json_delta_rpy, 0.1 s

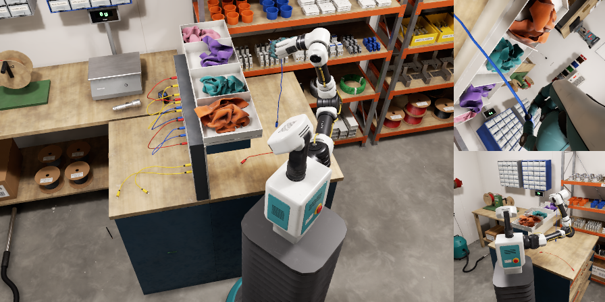R 419 -439 647, 94 -30 -15, 21 87 -45, 2, tips 17 34 106, 18 57 108, 7 45 63, -10 43 56, -22 42 51. Base. Camera -476 863 1691, 46 -50 -73, -76 -65 -3

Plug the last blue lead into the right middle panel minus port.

{"arm": {"position": {"x": 0.6, "y": -0.7, "z": -0.5}, "grip": 0.00}, "base": {"forward": -0.4, "left": 1.5, "turn_left": -0.2}}
